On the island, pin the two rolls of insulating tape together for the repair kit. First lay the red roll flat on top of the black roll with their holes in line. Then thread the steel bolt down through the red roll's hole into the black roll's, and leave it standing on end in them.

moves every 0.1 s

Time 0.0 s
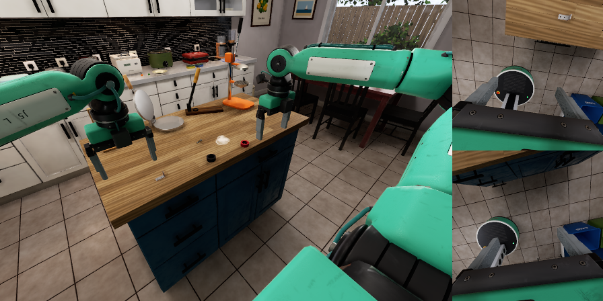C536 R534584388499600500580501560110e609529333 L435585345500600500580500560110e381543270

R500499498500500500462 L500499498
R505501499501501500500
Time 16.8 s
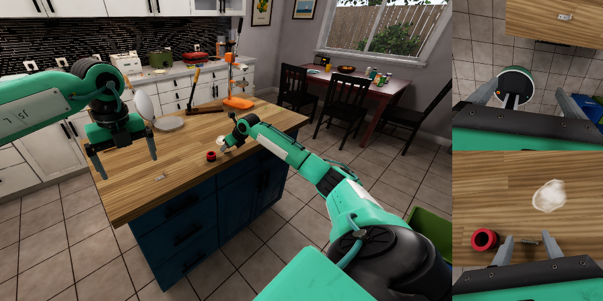C536 R496636443458582540569500573053e580609351 L435585345500600500580500560110e381543270

R502489498498473497500
R503490499498473496475
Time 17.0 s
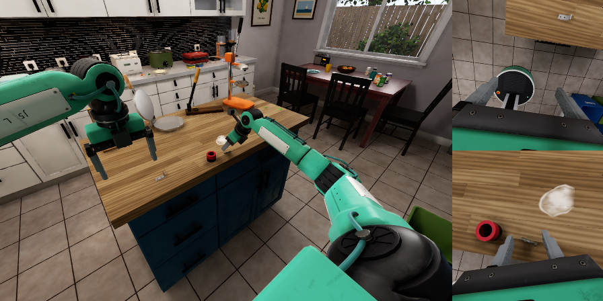C536 R497634442453583530553500585053e579607353 L435585345500600500580500560110e381543270

R505492500498473495500
R507495501498472495500
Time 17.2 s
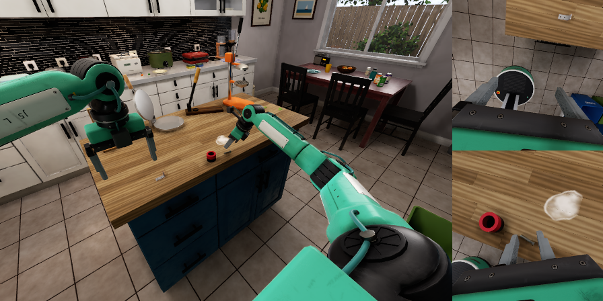C536 R498632443451585519535500594028e575604355 L435585345500600500580500560110e381543270

R508500501499472495500
R508503501500473495500
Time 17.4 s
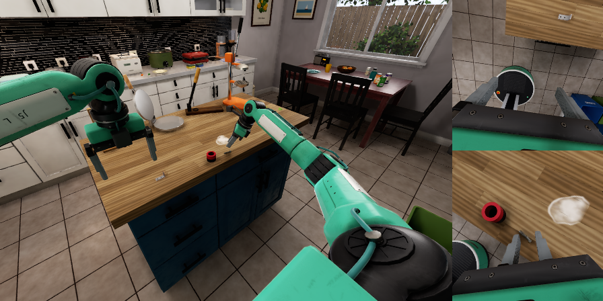C536 R499632443451586510520500598028e571602358 L435585345500600500580500560110e381543270

R507506500500473495500
R507508500501473495500
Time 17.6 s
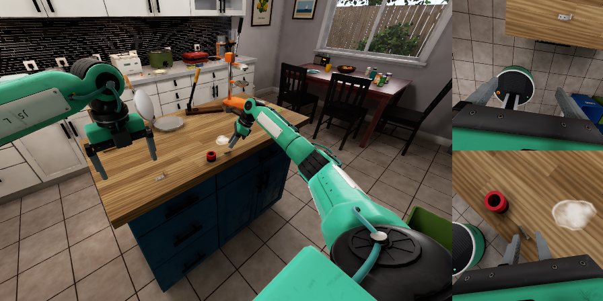C536 R501633443453588500500500600028e566600360 L435585345500600500580500560110e381543270

R505509498501474495500
R504509498501476496500
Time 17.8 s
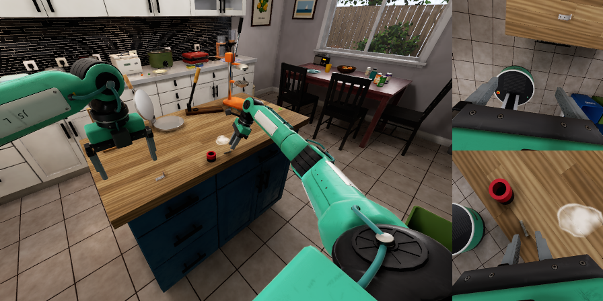C536 R502636444458590489476500597028e560597362 L435585345500600500580500560110e381543270

R503506498501481497500
R502504497501488498500
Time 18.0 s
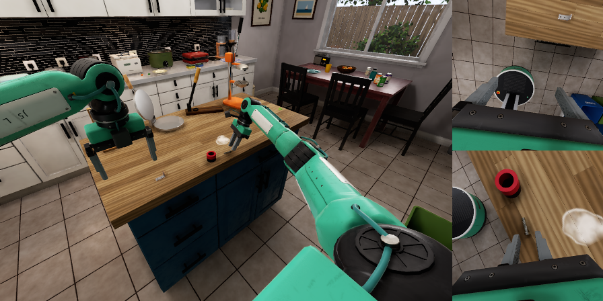C536 R503638444461591484461500592028e556595364 L435585345500600500580500560110e381543270

R501501497501494499500
hold
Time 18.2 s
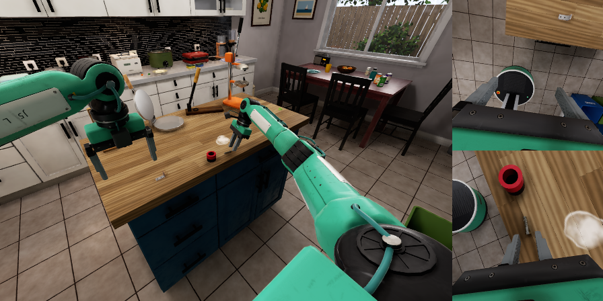C536 R503639443463591482457500590028e555595364 L435585345500600500580500560110e381543270

hold
hold
hold
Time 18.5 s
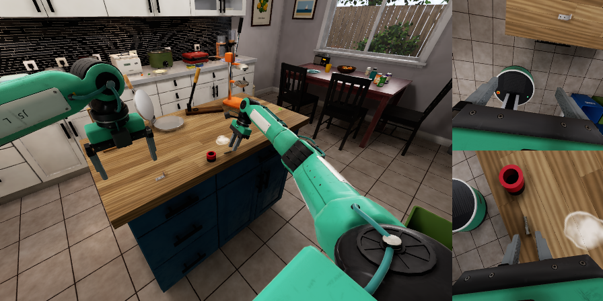C536 R503639443463591482456500590028e554595364 L435585345500600500580500560110e381543270

R500501499
R501503499
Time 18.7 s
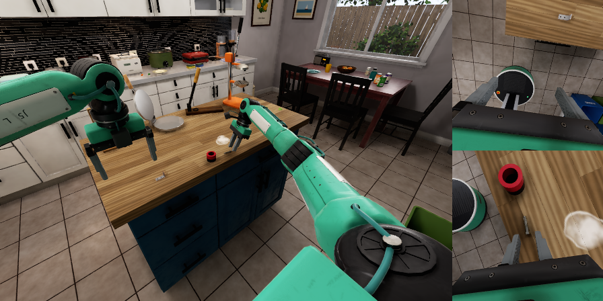C536 R503639444463591482457500590028e554595364 L435585345500600500580500560110e381543270

R501504499500500499500
R501504499
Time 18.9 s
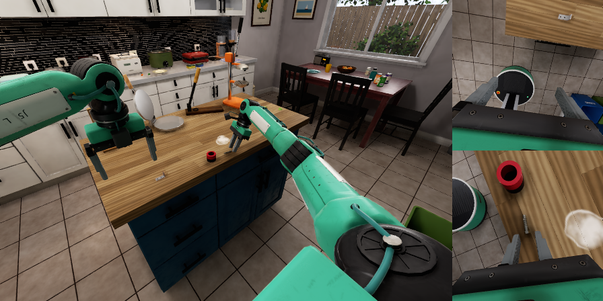C536 R504641444464592482456500590028e554595364 L435585345500600500580500560110e381543270

R500504498
R499503497
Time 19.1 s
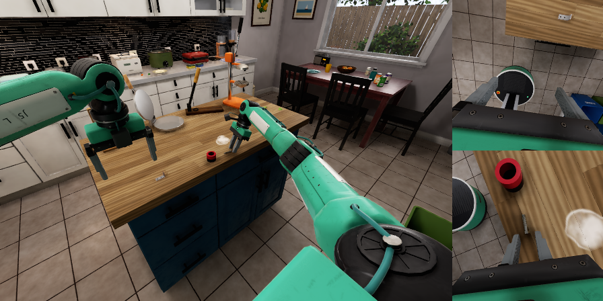C536 R504642444464592482457500590028e553595364 L435585345500600500580500560110e381543270

R497503496
R496502496
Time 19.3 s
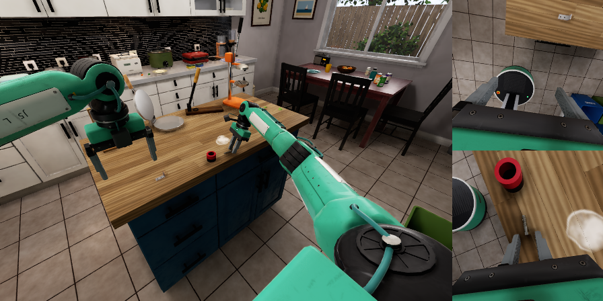C536 R503643444464592482457500590028e553595364 L435585345500600500580500560110e381543270

R496502496
R500498498
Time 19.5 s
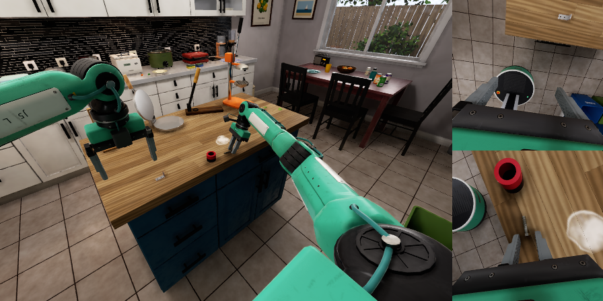C536 R503643444464592483457500590028e553596364 L435584345500600500580500560110e381543270

hold
hold
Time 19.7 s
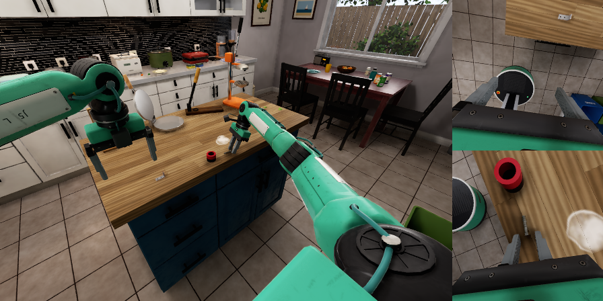C536 R503643444464592482457500590028e553596364 L435585345500600500580500560110e381543270

hold
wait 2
R500498498501500500472
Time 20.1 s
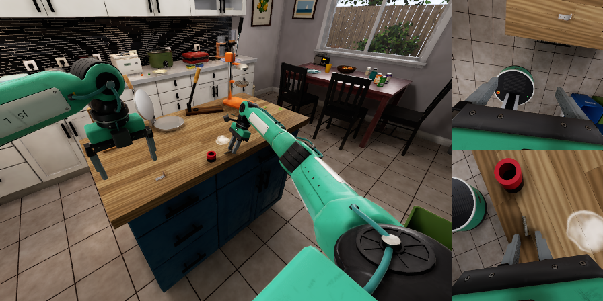C536 R503643444464592482457500590028e553596364 L435585345500600500580500560110e381543270

hold
hold
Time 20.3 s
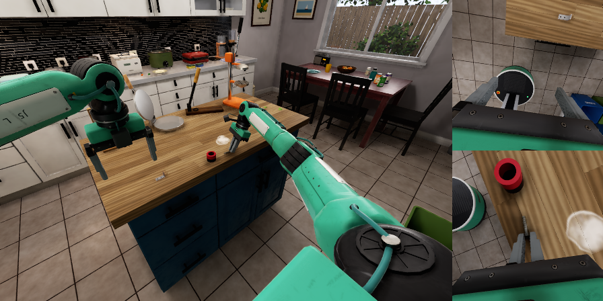C536 R503642444464592483456500590008e554596364 L435585345500600500580500560110e381543270

hold
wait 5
R501498497
